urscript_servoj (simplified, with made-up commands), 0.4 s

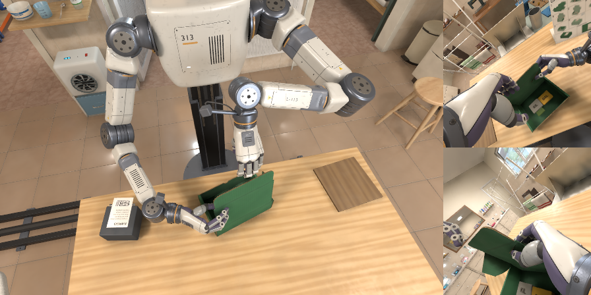R joints 18 25 -31 78 121 -48 -9, 520 -30 997, -30 95 -9, 95 30 0, 3, tips 13 36 123, 21 53 125, 3 55 124, -12 58 120, -27 60 109. L joints 71 30 -74 127 52 -102 91, 428 37 1119, -17 -8 -98, -98 -3 18, 58, tips 15 -10 124, 21 -83 125, 4 -83 125, -13 -83 122, -28 -86 109. Torso joints 846. Base. Camera 804 -64 1762, -56 8 -82, 19 98 -4
right: servoj([0.3152, 0.4286, -0.5438, 1.3658, 2.1098, -0.8379, -0.1484])
right: rq_move(248)
right: set_thumb([0.013, 0.036, 0.123])
right: set_index([0.021, 0.053, 0.125])
right: set_middle([0.003, 0.055, 0.124])
right: set_ring([-0.012, 0.058, 0.120])
right: set_little([-0.027, 0.060, 0.109])
left: servoj([1.2313, 0.5181, -1.2948, 2.2167, 0.9087, -1.7765, 1.5804])
left: rq_move(101)
left: set_thumb([0.015, -0.010, 0.124])
left: set_index([0.021, -0.083, 0.125])
left: set_middle([0.004, -0.083, 0.125])
left: set_ring([-0.013, -0.083, 0.122])
left: set_little([-0.028, -0.086, 0.109])
set_torso([0.846])
set_base([0.000, 0.000, 0.0000])

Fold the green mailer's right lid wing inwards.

right: servoj([0.3141, 0.4286, -0.5446, 1.3664, 2.1083, -0.8366, -0.1493])
right: rq_move(255)
right: set_thumb([0.018, 0.063, 0.112])
right: set_index([0.020, 0.034, 0.116])
right: set_middle([0.005, 0.042, 0.117])
right: set_little([-0.027, 0.057, 0.109])
left: servoj([1.2486, 0.4833, -1.1979, 1.8142, 1.0245, -1.6105, 1.3418])
left: rq_move(100)
left: set_thumb([0.015, -0.009, 0.124])
left: set_little([-0.027, -0.085, 0.109])
set_base([0.000, 0.000, 0.0001])
